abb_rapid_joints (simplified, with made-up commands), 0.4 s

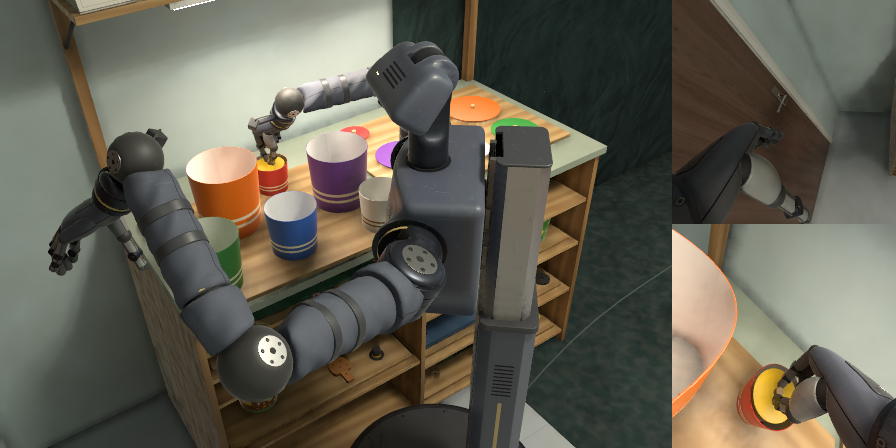R joints 92 83 -96 110 -126 72 -109, 504 -484 105, -1 0 -100, 79 -62 -1, 3, tips 15 33 124, 16 57 125, 7 45 63, -10 43 56, -22 41 51. L joints 117 60 -74 96 86 -98 36, 520 321 405, 0 0 -100, -100 0 0, 96, tips 15 12 123, 21 -106 124, 4 -106 125, -13 -107 122, -28 -104 102. Torso joints 643. Base. Camera -9 1061 1056, 17 -79 -59, -98 -17 -6
T_ROB_R: MoveAbsJ [91.6,83.3,-95.6,109.6,-125.7,72.0,-108.9], v10, fine, tool0;
T_ROB_R: g_MoveTo 2.9;
T_ROB_R: Set_thumb [14.8,33.0,124.0];
T_ROB_R: Set_index [16.0,57.1,125.3];
T_ROB_R: Set_middle [6.8,44.6,63.0];
T_ROB_R: Set_ring [-9.9,43.0,55.9];
T_ROB_R: Set_little [-21.7,41.3,51.1];
T_ROB_L: MoveAbsJ [116.6,59.6,-73.6,96.5,85.6,-98.0,35.8], v10, fine, tool0;
T_ROB_L: g_MoveTo 96.0;
T_ROB_L: Set_thumb [15.1,12.0,123.1];
T_ROB_L: Set_index [21.1,-105.7,124.2];
T_ROB_L: Set_middle [4.0,-106.2,125.3];
T_ROB_L: Set_ring [-12.5,-106.9,121.5];
T_ROB_L: Set_little [-28.1,-104.4,102.2];
Set_torso [642.7];
Set_base [0.0,0.0,0.0];

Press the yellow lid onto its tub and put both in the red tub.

T_ROB_R: MoveAbsJ [90.8,83.3,-96.0,109.7,-126.4,71.1,-108.1], v20, fine, tool0;
T_ROB_R: g_MoveTo 0.5;
T_ROB_R: Set_thumb [15.8,41.8,121.7];
T_ROB_R: Set_index [17.1,49.9,122.9];
T_ROB_R: Set_middle [6.8,44.1,63.6];
T_ROB_R: Set_ring [-10.1,43.3,55.6];
T_ROB_R: Set_little [-21.2,40.9,51.4];
